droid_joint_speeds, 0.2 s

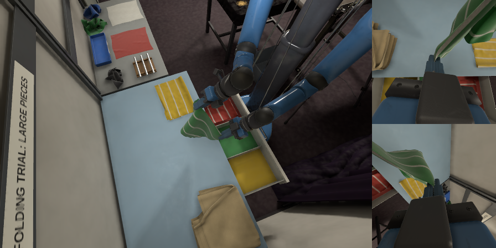R joints -24 29 95 -38 -104 -52, 629 -120 1175, 44 -46 -77, 70 -36 62, 6. L joints -15 6 90 20 -50 -29, 604 17 994, 63 -43 -65, -59 -80 -3, 4. Torso joints 835. Base. Camera 923 110 1826, -28 -30 -91, -67 74 -4

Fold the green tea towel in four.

[0.00, 0.00, -0.01, 0.00, 0.00, 0.00, 1.00, 0.00, 0.01, -0.01, 0.00, 0.00, 0.00, 0.94, 0.000, 0.000, 0.000, 0.00]
